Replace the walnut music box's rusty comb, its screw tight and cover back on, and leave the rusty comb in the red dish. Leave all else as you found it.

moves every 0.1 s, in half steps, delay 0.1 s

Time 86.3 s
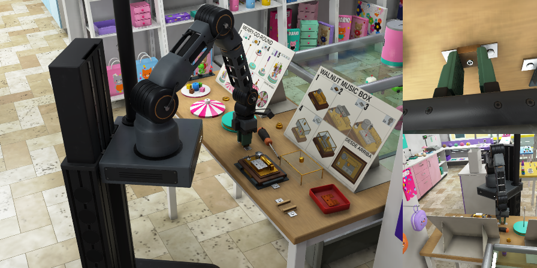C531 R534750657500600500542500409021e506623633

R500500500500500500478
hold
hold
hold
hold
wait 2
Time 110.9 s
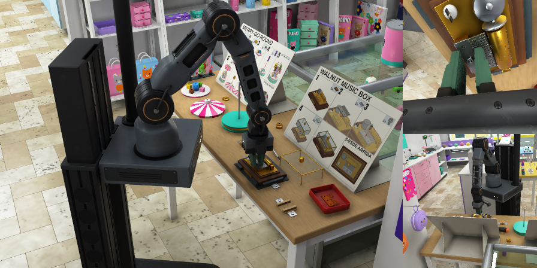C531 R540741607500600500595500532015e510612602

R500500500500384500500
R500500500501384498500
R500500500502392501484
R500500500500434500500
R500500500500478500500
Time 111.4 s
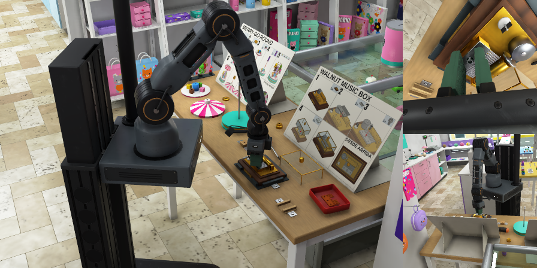C531 R540741607500600500516500599015e510612602

hold
hold
hold
R501500498500508500500
R501500498500550500500
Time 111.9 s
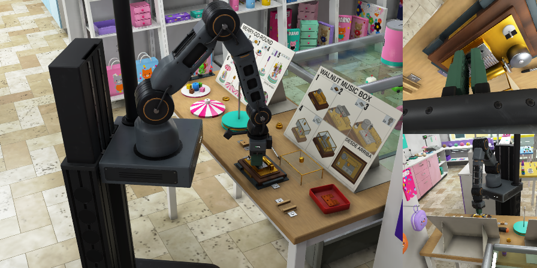C531 R540741607500600500506500600007e510612602

R500502500500594500500
R500502500500612500500
R500502500498614499500
R500502500498614499500
R500502500500616500500
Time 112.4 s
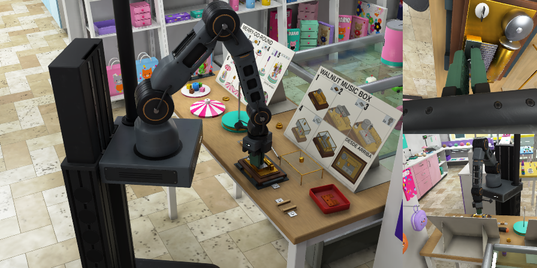C531 R540741607500600500577500564007e510612602

R500502500500618500500
R500502500500614500500
R498502499500614500500
R498502499500616500500
R498502499499616502500
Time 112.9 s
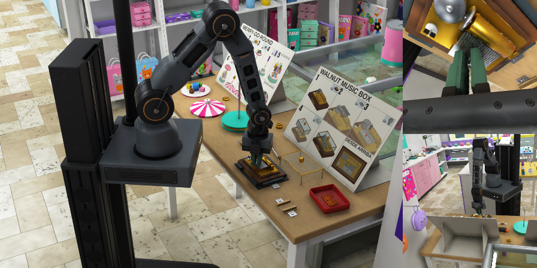C531 R541741607501600500592499460007e510612602

R498502499499616502500
R498502499500616500500
R498502499500614500500
R497502501500616500500
R497502501500618500500
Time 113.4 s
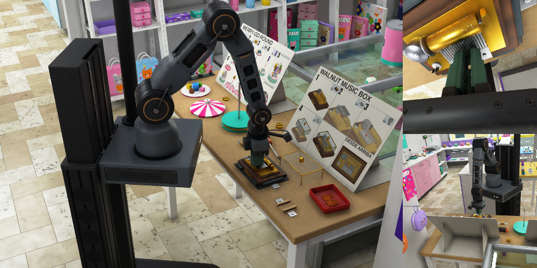C531 R541741607500600500494500400007e510612602

R497502501500614500500
R497502501500616500500
R497502501500616500500
R499502502500616500500
R499502502502618501500
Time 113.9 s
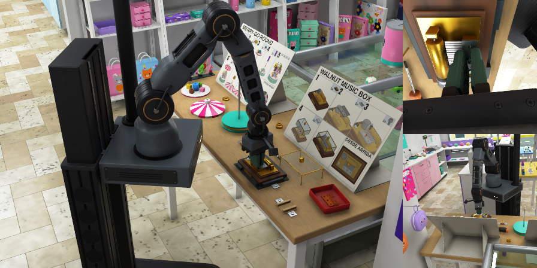C531 R541741607501600500413500451007e510612602

R500502500502616501500
R500502500500614500500
R500502500497616501500
R500502500499616502500
R500502500500608500500
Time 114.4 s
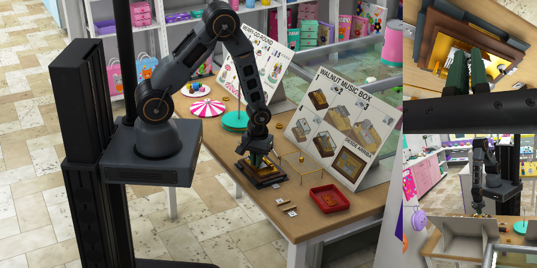C531 R540741607500600500424500565007e510612602

R500502500500568500500
R500502500500522500500
hold
hold
R500500500500498500510
R500500500500498500508
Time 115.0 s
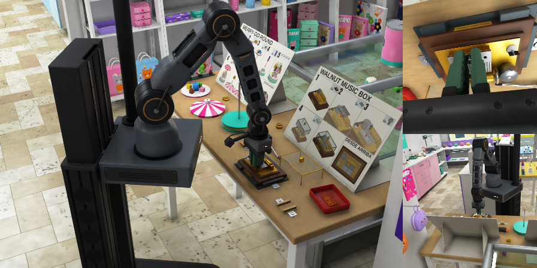C531 R540741607500600500457500590007e510612602

hold
hold
hold
hold
R501500498500474500500
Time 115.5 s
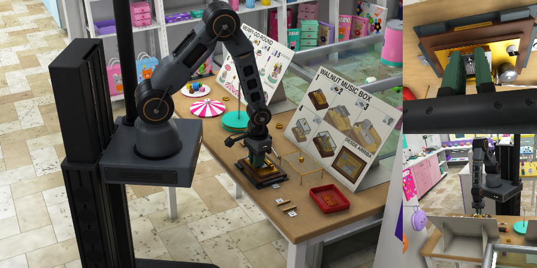C531 R540741607500600500457500590015e510612602

R500498500500428500500
R500498500500398500500
R500498500500386500500
R500500500500384500500
R500500500502386501500
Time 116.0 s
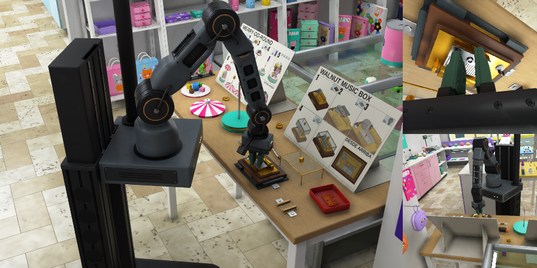C531 R540741607500600500405500531015e510612602

R500500500502388501500
R500500500501388498500
R500500500501386498500
R500500500500388500500
R500500500500386500500
